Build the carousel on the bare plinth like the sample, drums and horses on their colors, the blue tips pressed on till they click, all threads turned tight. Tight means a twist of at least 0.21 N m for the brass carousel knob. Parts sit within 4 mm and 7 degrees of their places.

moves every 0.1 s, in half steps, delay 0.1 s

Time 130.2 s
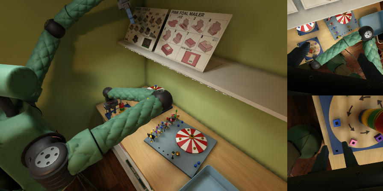C535 R428710479500600500578500562032e517618403 L483536479533594488506485401110e353541498

R572500412500496500500e563498407
R576498414e556498407
R578500414497498500500e557498399
R576500417497498500500
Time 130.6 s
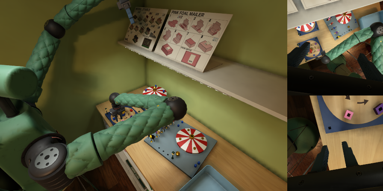C535 R446711458500600500577500564032e534616377 L483536478533594488506485401110e353541498

R578498421500498500500
R581500421500496500500
R581496427e533498391
R586498427498498499500e529496390
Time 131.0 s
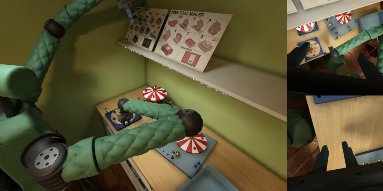C535 R462711443499600501575500566032e542616359 L484536478533594488506485401110e353541498

R584498429498498499500e524502389 L496498499
R585498435498496499500e518502394
R589500433e513504390
R588498437500498500500e507504391
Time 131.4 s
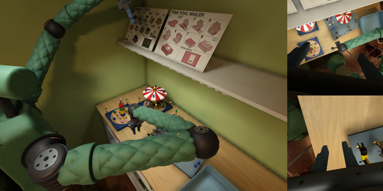C535 R481711428500600500574500567032e547614333 L484536478533594488506485401110e353542498

R588498440500498500500e501508399
R593498441498498499500e498512399
R595496445500496497500e495506407
R595500445e491508411
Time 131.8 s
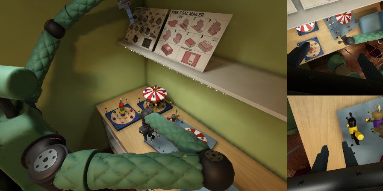C535 R504711414500600500573500569032e548616302 L484536478533594488506485401110e353542498

R595498445500498500500e488506419
R592498445500498500500
R596496446500498497500
R593500446498496499500
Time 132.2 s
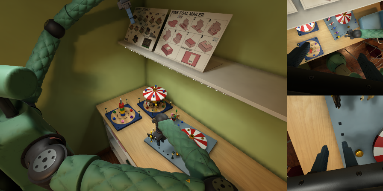C535 R525712402500600500571500570032e544618282 L484536478533594488506485401110e353542498

R591500450
R565512463e492504471
R536522477
R515514491
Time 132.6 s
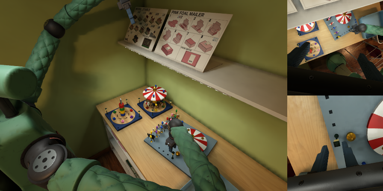C535 R541715393500600500570500571032e541619273 L484536478533594488506485401110e352541498

hold
hold
hold
hold
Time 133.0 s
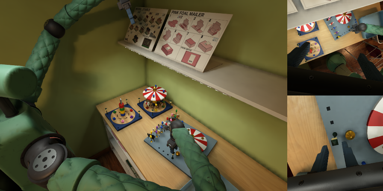C535 R541715393500600500571500571032e541620273 L484536478533594488506485401110e352541498

hold
R494496501
hold
R496496502
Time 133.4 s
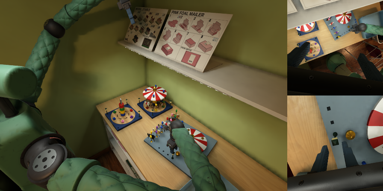C535 R541715393500600500571500571032e541620273 L484536478533594488506485401110e352541498

hold
hold
R496500499
R496518499500498500500
